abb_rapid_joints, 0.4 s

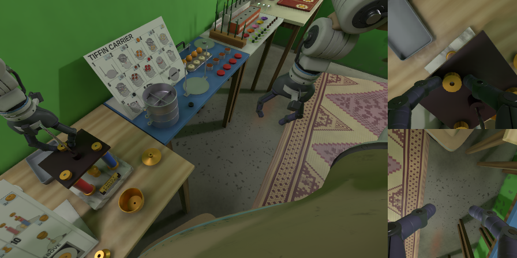R joints 133 77 -124 134 -84 10 108, 270 -403 221, 6 7 -100, 79 61 9, 45, tips 0 -31 146, 0 31 147. L joints 106 3 -130 59 -63 32 -130, 501 177 180, 1 0 -100, -15 -99 0, 29, tips 0 23 146, 0 -22 147. Torso joints 514. Base. Camera 85 -37 623, 52 -28 -81, -48 -88 0
T_ROB_R: MoveAbsJ [132.9,77.3,-123.8,134.4,-84.1,10.4,107.6], vmax, fine, tool0;
T_ROB_R: g_MoveTo 44.9;
T_ROB_R: Set_thumb [0.0,-31.0,146.0];
T_ROB_R: Set_index [0.0,30.6,147.0];
T_ROB_L: MoveAbsJ [106.5,2.8,-129.5,59.3,-62.8,31.9,-129.8], vmax, fine, tool0;
T_ROB_L: g_MoveTo 28.8;
T_ROB_L: Set_thumb [0.0,23.3,146.1];
T_ROB_L: Set_index [0.0,-22.2,146.6];
Set_torso [513.5];
Set_base [0.0,0.0,0.0];

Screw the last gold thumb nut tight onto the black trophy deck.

T_ROB_R: g_MoveTo 45.1;
T_ROB_R: Set_thumb [0.0,-30.9,146.0];
T_ROB_R: Set_index [0.0,30.6,146.9];
T_ROB_L: MoveAbsJ [102.0,3.2,-118.8,52.5,-73.8,25.4,-90.1], vmax, fine, tool0;
T_ROB_L: g_MoveTo 28.7;
T_ROB_L: Set_thumb [0.0,22.7,146.1];
T_ROB_L: Set_index [0.0,-21.9,146.5];
